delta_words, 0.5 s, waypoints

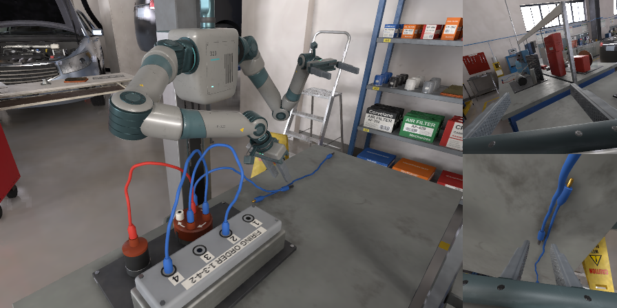R 180 495 847, 45 84 30, -68 11 72, 44. L 461 194 1172, 35 7 -93, -93 10 -35, 128. Base. Camera 573, 0 44 90, 100 -1 0

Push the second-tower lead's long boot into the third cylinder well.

R down 4 near 1 cw 1 L right 0 tipaway 0 B500500500
